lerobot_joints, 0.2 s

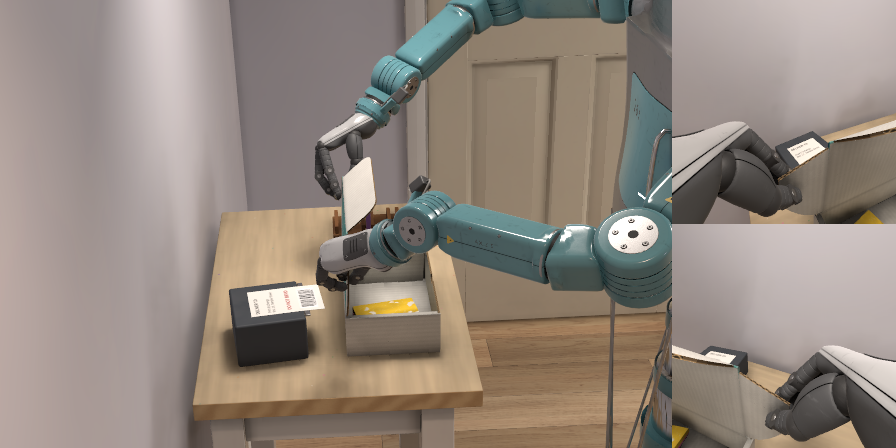R joints 83 51 -101 90 68 -22 67, 582 -192 982, 4 57 -82, 100 -6 1, 0, tips 15 37 125, 22 51 126, 4 53 125. L joints 62 37 -67 83 63 -39 51, 598 108 982, -2 -57 -82, -100 5 -1, 0, tips 15 -38 125, 21 -51 126, 4 -53 125. Torso joints 375. Base. Camera 687 1530 1798, -5 -89 -45, -100 8 -4
{"right_j1.pos": 83.4, "right_j2.pos": 51.5, "right_j3.pos": -101.1, "right_j4.pos": 90.4, "right_j5.pos": 67.9, "right_j6.pos": -21.5, "right_j7.pos": 67.2, "right_grip.pos": 0, "right_thumb_x.pos": 15.2, "right_thumb_y.pos": 36.8, "right_thumb_z.pos": 124.8, "right_index_x.pos": 21.6, "right_index_y.pos": 51.2, "right_index_z.pos": 125.8, "right_middle_x.pos": 3.8, "right_middle_y.pos": 52.5, "right_middle_z.pos": 125.4, "left_j1.pos": 62.4, "left_j2.pos": 37.1, "left_j3.pos": -67.0, "left_j4.pos": 83.3, "left_j5.pos": 63.1, "left_j6.pos": -39.5, "left_j7.pos": 50.9, "left_grip.pos": 0, "left_thumb_x.pos": 15.0, "left_thumb_y.pos": -37.7, "left_thumb_z.pos": 124.7, "left_index_x.pos": 20.6, "left_index_y.pos": -51.2, "left_index_z.pos": 125.8, "left_middle_x.pos": 4.0, "left_middle_y.pos": -53.2, "left_middle_z.pos": 124.6, "t1.pos": 374.8, "forward.pos": 0.0, "left.pos": 0.0, "turn_left.pos": 0.0}

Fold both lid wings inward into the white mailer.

{"right_j1.pos": 83.4, "right_j2.pos": 51.5, "right_j3.pos": -101.0, "right_j4.pos": 90.4, "right_j5.pos": 67.8, "right_j6.pos": -21.6, "right_j7.pos": 67.3, "right_grip.pos": 0, "right_thumb_x.pos": 17.2, "right_thumb_y.pos": 54.0, "right_thumb_z.pos": 118.2, "right_index_x.pos": 19.5, "right_index_y.pos": 38.9, "right_index_z.pos": 120.9, "right_middle_x.pos": 4.8, "right_middle_y.pos": 48.0, "right_middle_z.pos": 122.5, "left_j1.pos": 62.4, "left_j2.pos": 37.1, "left_j3.pos": -67.0, "left_j4.pos": 83.4, "left_j5.pos": 63.1, "left_j6.pos": -39.5, "left_j7.pos": 50.9, "left_grip.pos": 0, "left_thumb_x.pos": 17.0, "left_thumb_y.pos": -56.4, "left_thumb_z.pos": 117.7, "left_index_x.pos": 19.9, "left_index_y.pos": -41.5, "left_index_z.pos": 120.9, "left_middle_x.pos": 4.0, "left_middle_y.pos": -49.4, "left_middle_z.pos": 123.0, "t1.pos": 374.8, "forward.pos": 0.2, "left.pos": 0.0, "turn_left.pos": 0.0}
